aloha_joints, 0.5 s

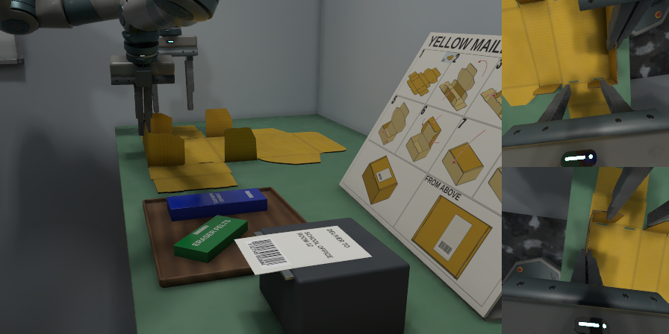R joints 61 -10 -92 73 58 -67 14, 511 278 55, 8 30 -95, 95 -31 -2, 2. L joints 42 42 -44 89 62 -96 -77, 612 342 87, -3 -10 -99, -96 29 0, 71. Torso joints 837. Base. Camera 118 -777 290, 52 81 -29, 84 -54 -1
[0.735, 0.734, -0.760, 1.545, 1.074, -1.672, -1.336, 0.56, 1.061, -0.179, -1.610, 1.278, 1.015, -1.175, 0.246, 0.02, 0.837, 0.000, 0.000, 0.000]

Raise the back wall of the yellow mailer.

[0.933, 0.529, -0.817, 1.140, 1.020, -1.644, -1.490, 0.82, 1.048, -0.187, -1.617, 1.246, 1.015, -1.158, 0.216, 0.00, 0.836, 0.000, 0.000, 0.000]
